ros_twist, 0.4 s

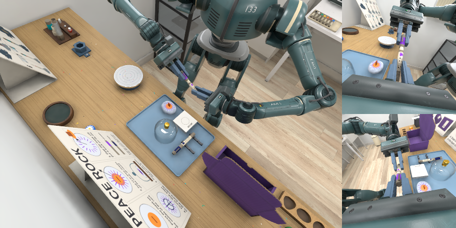R 400 -68 150, 20 84 -50, 97 -23 0, 14. L 415 1 115, -22 -94 -26, -97 23 -1, 12. Base. Camera 925 64 743, -50 -14 -86, -43 90 10

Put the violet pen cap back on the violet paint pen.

right_twist: {linear: {x: 0.000, y: 0.004, z: -0.001}, angular: {x: 0.00, y: 0.00, z: 0.00}}
right_gripper: {position: 0.000}
left_twist: {linear: {x: 0.001, y: -0.002, z: 0.001}, angular: {x: 0.00, y: 0.00, z: 0.00}}
left_gripper: {position: 0.000}
cmd_vel: {linear: {x: 0.000, y: 0.000}, angular: {z: 0.000}}
